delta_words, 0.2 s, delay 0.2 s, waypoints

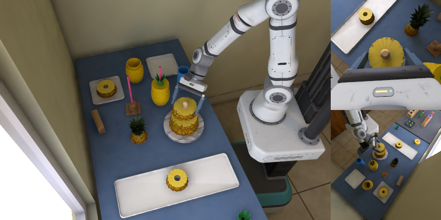R 85 1005 754, -30 80 -52, -87 0 50, 103. Camera 1162, 0 81 59, 100 0 0

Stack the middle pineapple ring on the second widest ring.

R down 45 tipaway 0 close 5
